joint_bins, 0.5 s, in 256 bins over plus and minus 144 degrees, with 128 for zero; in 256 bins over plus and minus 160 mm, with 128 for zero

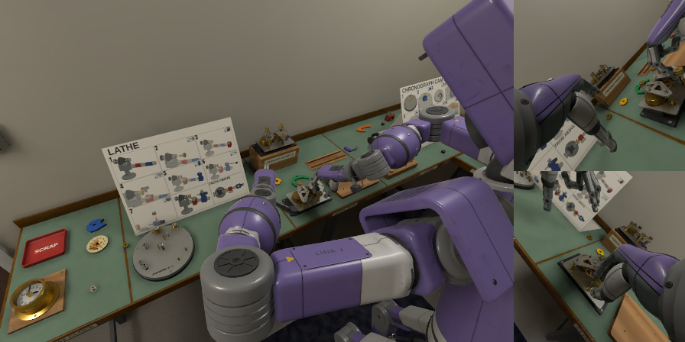R joints 104 22 -100 122 32 -79 87, 430 62 75, 8 3 -100, 92 37 9, 22, tips 15 29 124, 24 65 126, 6 65 125, -10 40 66. L joints -30 100 28 122 -7 -10 89, 493 248 120, 41 -20 -89, -75 48 -45, 96, tips 15 12 123, 24 -105 124, 6 -106 125, -10 -40 66. Torso joints 446. Base. Camera 0 539 713, 66 -34 -67, -45 -89 0

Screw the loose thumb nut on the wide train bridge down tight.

135 135 123 123 143 159 95 56 128 128 128 128 128 128 128 128 128 128 128 128 128 128 128 128 128 128 128 255 128 128 128 128 128 128 128 128 128 128 128 128 128 128 128 128
